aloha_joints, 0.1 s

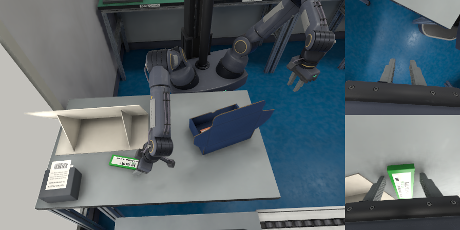R joints 9 46 -14 62 -40 75 -68, 530 -490 17, -22 -45 -86, 89 -45 0, 71. L joints 32 19 53 90 -33 87 -60, 437 232 176, 0 0 -100, -100 -8 0, 30. Torso joints 431. Base. Camera 946 -422 891, -58 13 -81, 26 96 -4
[0.552, 0.324, 0.927, 1.563, -0.581, 1.527, -1.052, 0.27, 0.155, 0.810, -0.249, 1.086, -0.702, 1.308, -1.180, 0.65, 0.431, 0.000, 0.000, 0.000]

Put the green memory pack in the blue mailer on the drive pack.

[0.552, 0.325, 0.927, 1.563, -0.581, 1.527, -1.052, 0.27, 0.154, 0.810, -0.249, 1.086, -0.702, 1.309, -1.180, 0.39, 0.431, 0.000, 0.000, 0.000]
